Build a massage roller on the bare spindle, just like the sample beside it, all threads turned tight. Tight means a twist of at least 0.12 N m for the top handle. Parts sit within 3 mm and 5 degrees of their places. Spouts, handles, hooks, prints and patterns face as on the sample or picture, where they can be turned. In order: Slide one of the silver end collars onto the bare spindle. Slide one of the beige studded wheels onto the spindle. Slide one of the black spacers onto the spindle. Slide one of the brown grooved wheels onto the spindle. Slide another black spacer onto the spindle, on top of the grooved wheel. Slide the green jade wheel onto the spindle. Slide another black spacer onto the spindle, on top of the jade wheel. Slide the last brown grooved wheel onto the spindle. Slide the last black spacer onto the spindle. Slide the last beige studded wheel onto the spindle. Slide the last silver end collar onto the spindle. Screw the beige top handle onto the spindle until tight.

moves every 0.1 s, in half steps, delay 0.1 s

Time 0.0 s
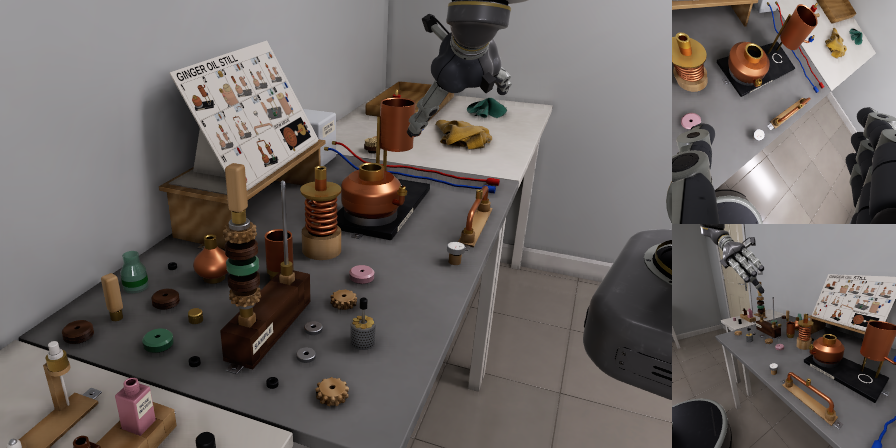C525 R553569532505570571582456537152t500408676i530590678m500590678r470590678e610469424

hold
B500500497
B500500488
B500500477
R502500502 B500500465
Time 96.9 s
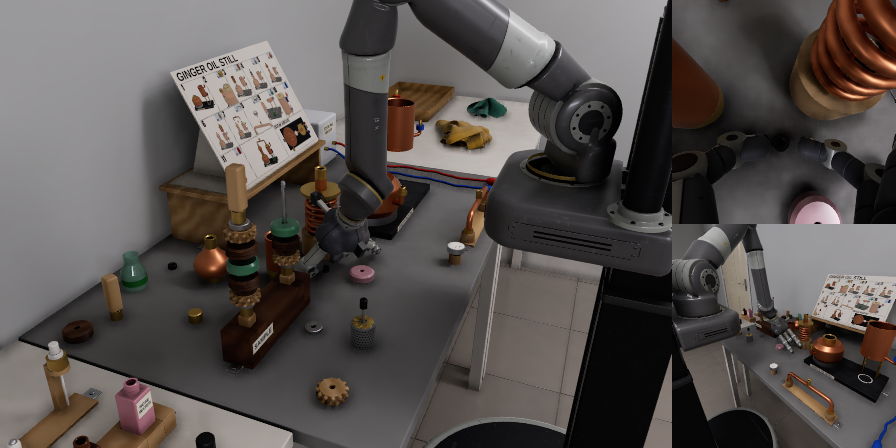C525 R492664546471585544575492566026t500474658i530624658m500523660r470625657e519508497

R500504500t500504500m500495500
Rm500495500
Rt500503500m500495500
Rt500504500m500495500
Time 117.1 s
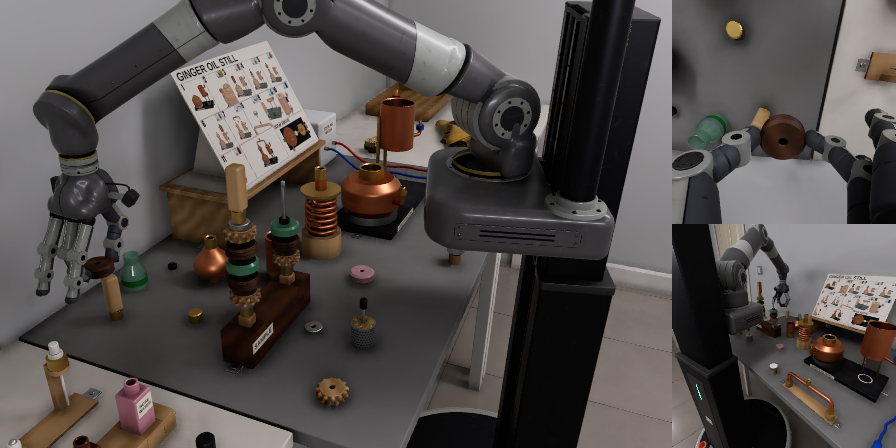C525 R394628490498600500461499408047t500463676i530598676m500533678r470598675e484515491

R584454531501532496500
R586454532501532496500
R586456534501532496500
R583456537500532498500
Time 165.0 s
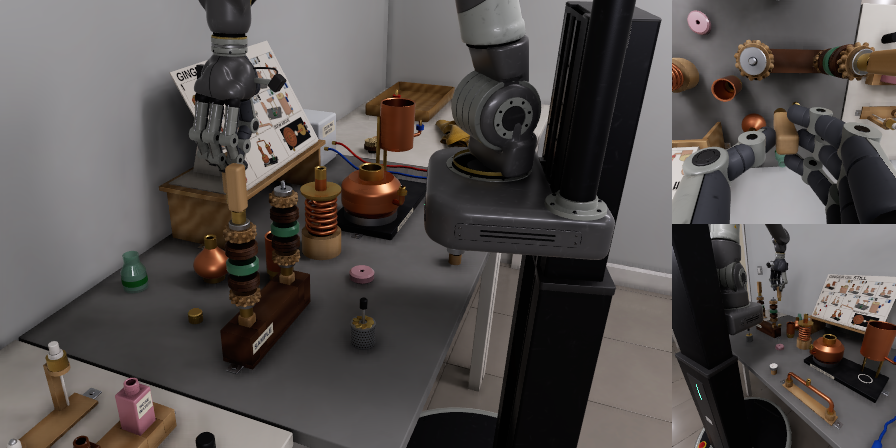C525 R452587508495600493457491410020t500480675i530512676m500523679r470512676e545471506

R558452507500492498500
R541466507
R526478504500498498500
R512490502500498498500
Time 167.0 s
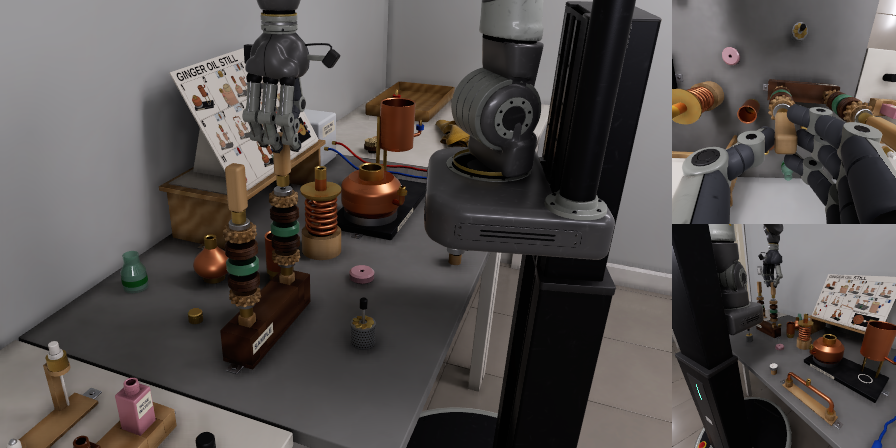C525 R474578509499600497463497407020t500479676i530512676m500522679r470512676e565468510

hold
Rt500509497r500501500
Rt500508497i500501500
R498502500
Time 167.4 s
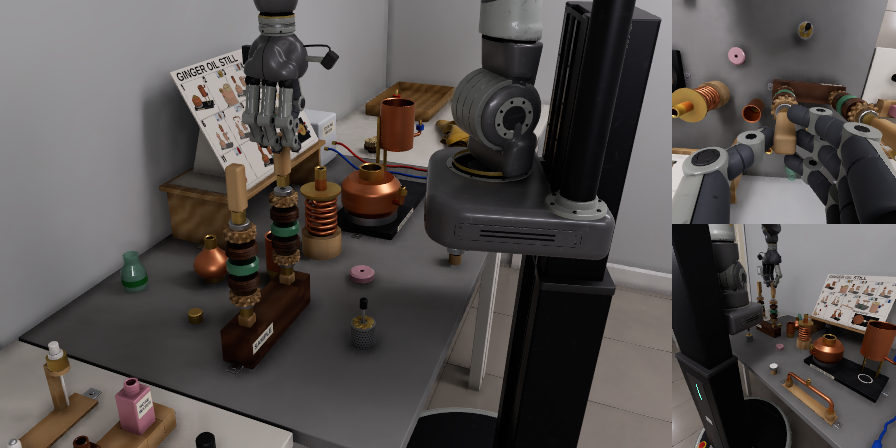C525 R475578509500600500463500407020t500479676i530512676m500522679r470512676e564468510

R498502500502504500500
R498502500502526500500
R500504500500550500500t500510497i500499500m500486496
R502504500500562500500r500499500
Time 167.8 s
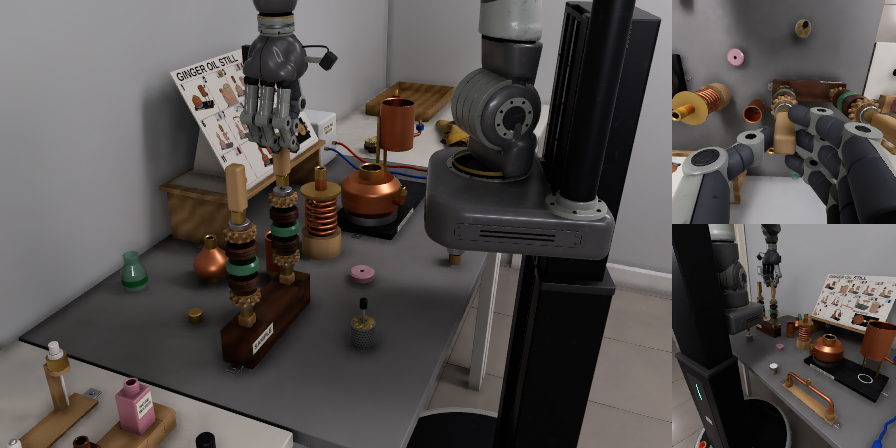C525 R474578508500600501455501411020t500478676i530513676m500521679r470513676e564468510

R502502502500566498500
R500502500500566498500
R500502500502564500500m500487496
R502502500502564500500t500509497i500501500m500488496r500501500
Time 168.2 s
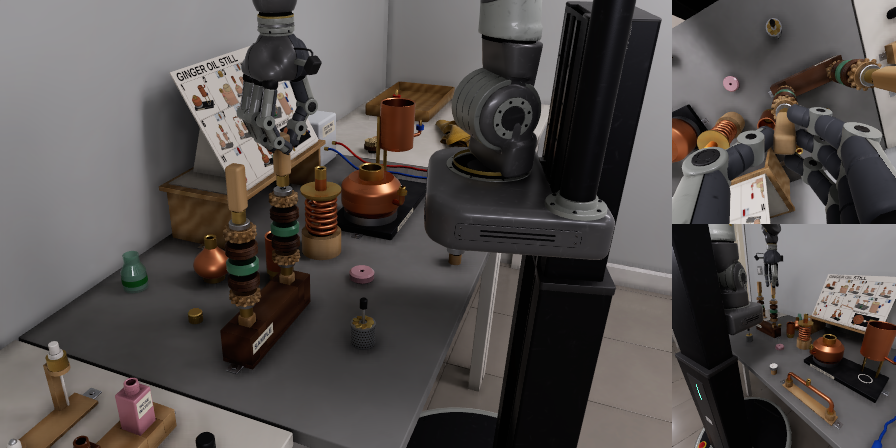C525 R474578508501600500419501442020t500478676i530512676m500521679r470512676e564468510

R502502500500566500500
R500502500500566500500t500508497
R502504500500564498500
R502502500500564498500
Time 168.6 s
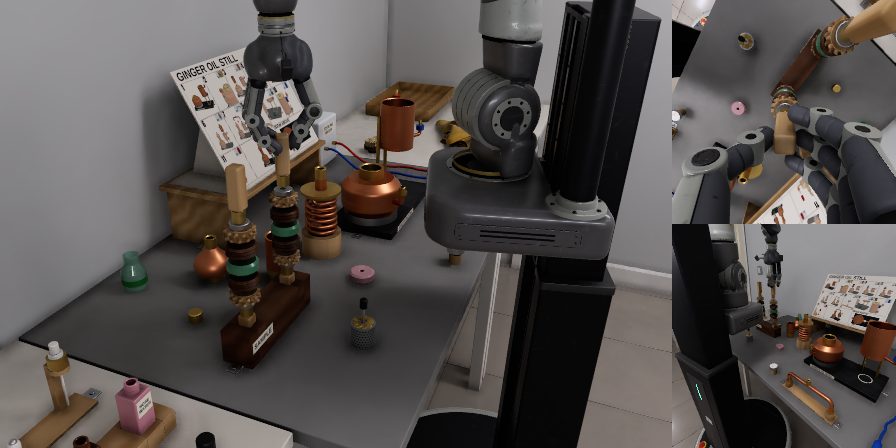C525 R474578508500600501401500488020t500478676i530513676m500521679r470513676e564468510

R500502500500564500500t500509497m500487496
R500504498500564500500t500510496i500499500r500499500
R502502498500564500500
R500502500500564500500
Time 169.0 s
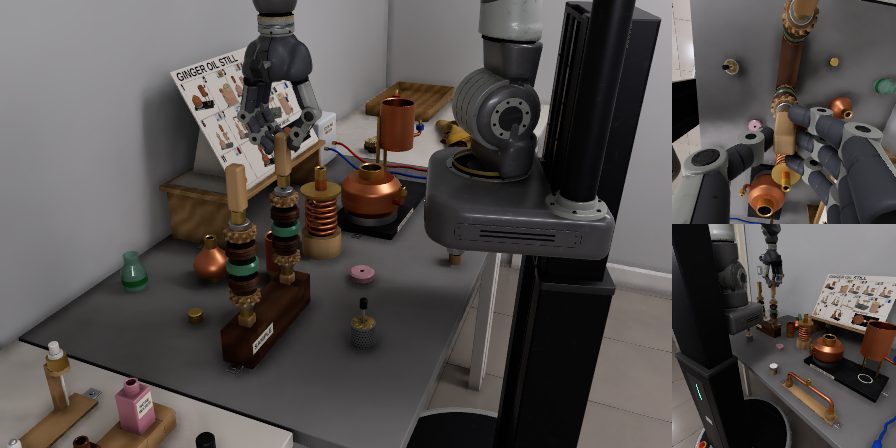C525 R475578508501600500407500537020t500478676i530513676m500521678r470513676e564468509

R500502500500564500500
R500502500500564498500
R500504498498564498500
R500502498498564500500
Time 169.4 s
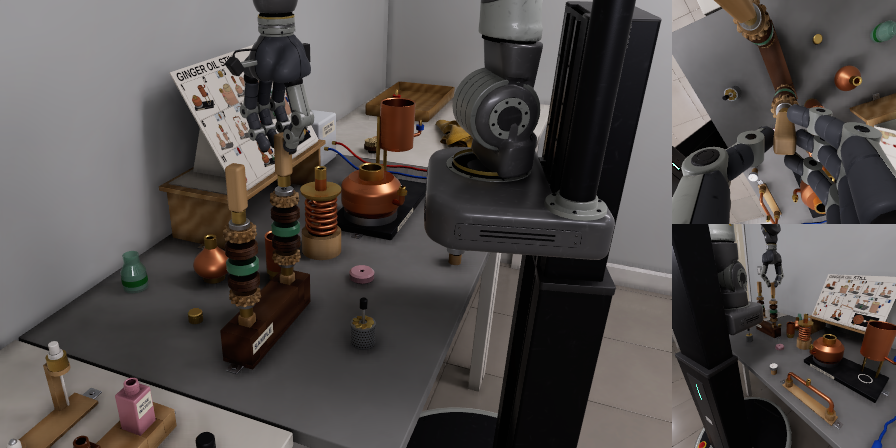C525 R475578508501600500436500577020t500479676i530512676m500521678r470512676e564468509

R500502500500566500500
R500502500500566500500
R498502498500564500500
R498504498500562500500
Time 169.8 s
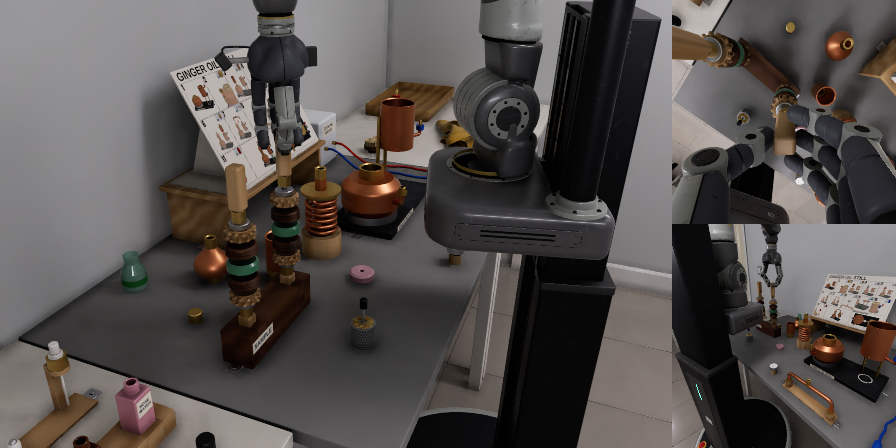C525 R474579508500600500481500598020t500478676i530512676m500521678r470512676e564468509

R500502500500564500500
R500502500498564500500
R500502500498564500500
R498502500500564500500
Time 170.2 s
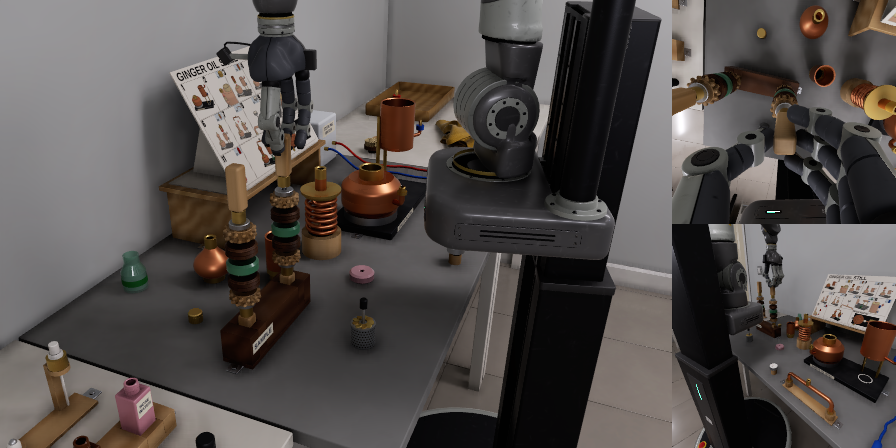C525 R474579508500600499529501596020t500479676i530512676m500521678r470512676e564468509

R498502500500564500500
R500502500500564500500
R500502500500564500500
R500502500500564500500
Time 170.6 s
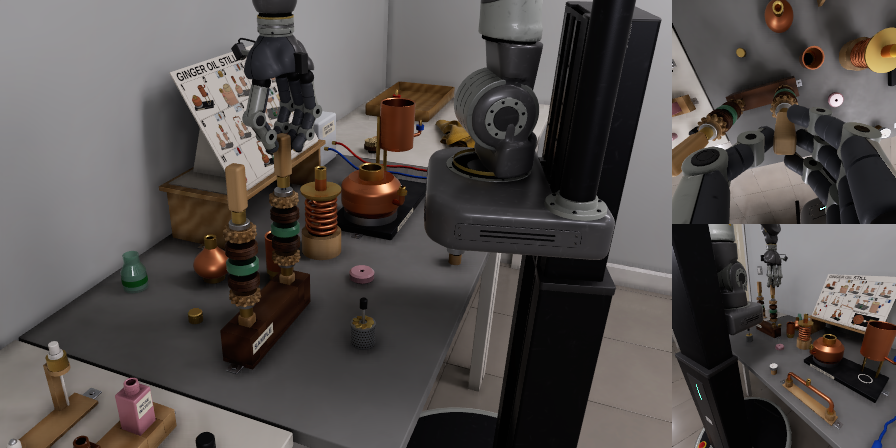C525 R474579508500600500572500570020t500479676i530512676m500521678r470512676e564468508

R498502500498564500500
R498502500498558500500
R500502500500536500500
R500502500
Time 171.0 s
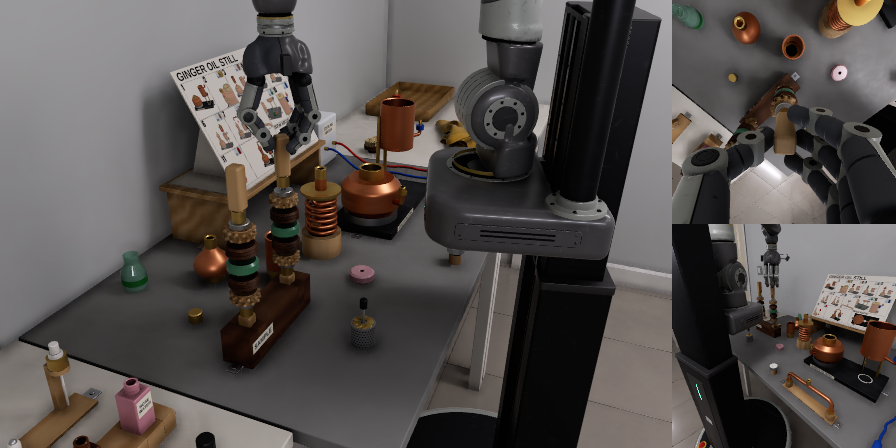C525 R474579508500600499596501529020t500479676i530512676m500521678r470512676e564468508

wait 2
Rt500505498m500493498
Rt500501500m500499500
Rt500499500i500502500m500501500r500502500
Rt500497500i500503500m500502500r500503500
Rt500496500i500505500m500503500r500505500
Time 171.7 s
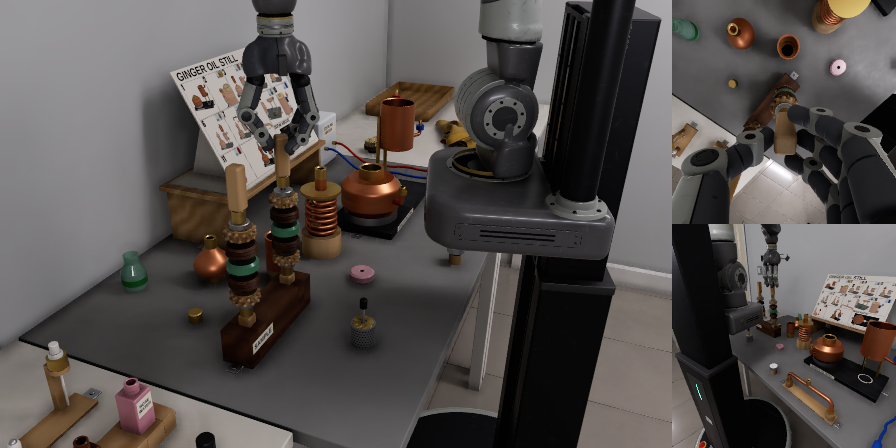C525 R474579508500600500597501524023t500477676i530513676m500523679r470513676e564468508

Rt500492500i500512501m500507500r500511501
Ri500513501r500512501
R500500500i500510501m500503499r500510501
Rm500500499r500506501
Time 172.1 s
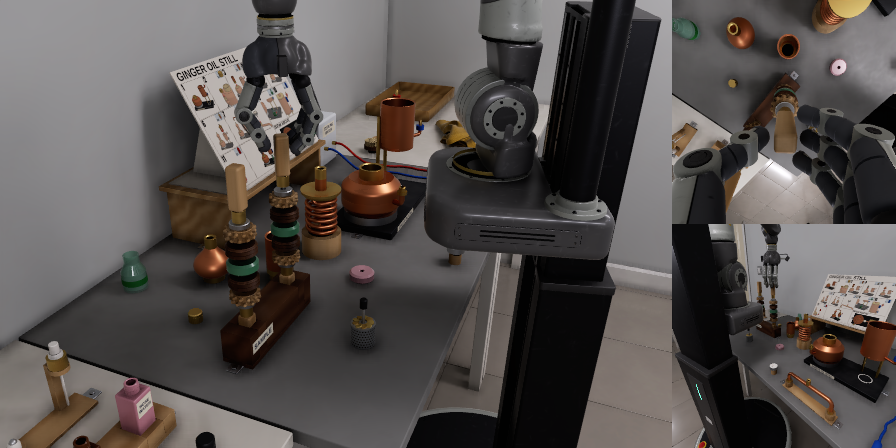C525 R474579508500600500597501524036t500470676i530525677m500529679r470524677e564468508

hold
R500500500500478500500t500498500i500504501m500502500r500504501
R500500500500438500500
R500500498500412500500t500496499i500505500m500504500r500505500
